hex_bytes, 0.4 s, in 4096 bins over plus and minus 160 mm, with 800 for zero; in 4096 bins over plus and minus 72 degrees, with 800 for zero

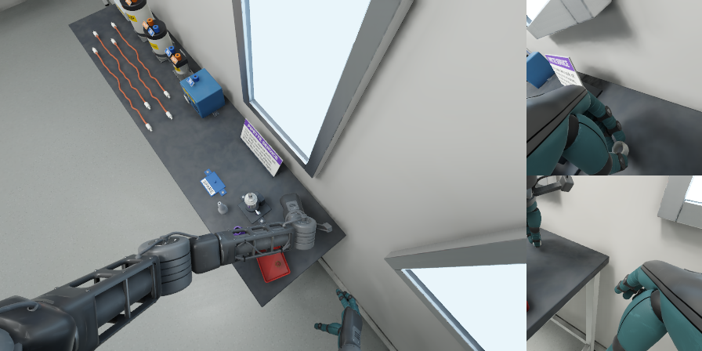R 198 865 -94, -32 91 27, 65 0 76, 96, tips 15 -12 123, 21 106 124, 4 106 125, -13 107 122. L 103 904 221, 1 100 3, 19 2 -98, 11, tips 15 -31 124, 24 -59 125, 6 -56 125, -10 -41 57. Base. Camera 933, 0 93 36, 100 0 0

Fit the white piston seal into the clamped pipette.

8008008008008008000008008008008008008008008008008008008006F37A141E800800800FFF8057E87F27F88127F48008008007FF7EE7ED800800800
